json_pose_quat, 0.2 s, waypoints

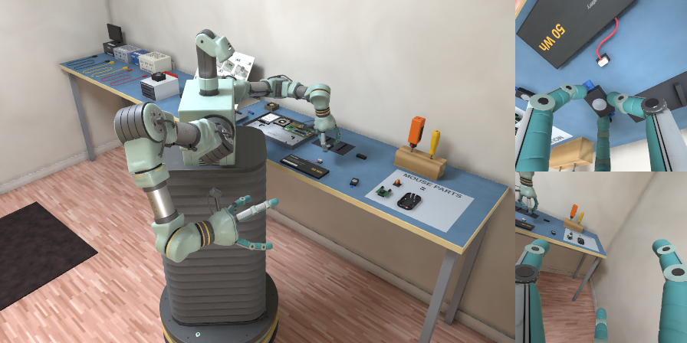R 177 -486 1099, 88 47 -8, 47 -88 -4, 142, tips 0 -82 147, 71 41 147, -71 41 147. L 495 235 905, 21 0 -98, -59 80 -13, 36, tips 0 18 144, 28 -14 146, -26 -11 146. Base. Camera 137 -1358 1788, 3 84 -53, 100 -4 -1
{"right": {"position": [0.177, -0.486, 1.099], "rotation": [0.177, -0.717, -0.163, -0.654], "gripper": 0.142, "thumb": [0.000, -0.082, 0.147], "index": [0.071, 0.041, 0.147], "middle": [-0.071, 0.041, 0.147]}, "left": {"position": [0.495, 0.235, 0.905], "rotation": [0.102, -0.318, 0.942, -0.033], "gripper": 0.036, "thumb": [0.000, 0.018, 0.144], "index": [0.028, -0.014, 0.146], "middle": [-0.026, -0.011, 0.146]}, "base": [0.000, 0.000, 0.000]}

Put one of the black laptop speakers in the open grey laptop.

{"right": {"position": [0.177, -0.487, 1.099]}, "left": {"position": [0.450, 0.294, 0.907], "rotation": [0.127, -0.322, 0.937, -0.035], "gripper": 0.021, "thumb": [0.000, 0.014, 0.143], "index": [0.010, -0.007, 0.140], "middle": [-0.010, -0.006, 0.140]}, "base": [0.000, -0.001, 0.000]}
